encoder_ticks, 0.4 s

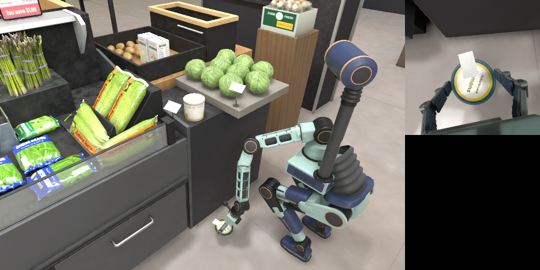R joints -39 104 25 80 50 -40 148, 308 373 90, 35 8 -93, 22 -98 -1, 115. Torso joints 14. Camera -410 1216 1584, 60 -55 -58, -67 -74 0
1601,3230,2331,2958,2617,1593,3727,115,14

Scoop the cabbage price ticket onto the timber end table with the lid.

1516,3193,2356,2942,2691,1604,3635,105,13
